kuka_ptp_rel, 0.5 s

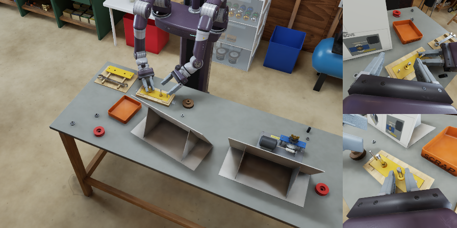R joints -3 44 49 78 -46 -51 -174, 531 -43 42, 59 58 -56, 71 -71 1, 28. L joints 1 14 79 61 -58 -39 -154, 544 74 115, 63 -53 -57, -64 -77 0, 80. Torso joints 790. Base. Camera 1763 643 1452, -60 -26 -76, -41 91 1

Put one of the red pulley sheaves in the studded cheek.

R: PTP_REL {A1 0.56, A2 -8.29, A3 -0.12, A4 6.19, A5 -1.50, A6 1.61, A7 2.25}
R: GRIP(28.4)
L: PTP_REL {A1 7.42, A2 -2.45, A3 -1.96, A4 4.81, A5 -10.75, A6 -3.51, A7 1.98}
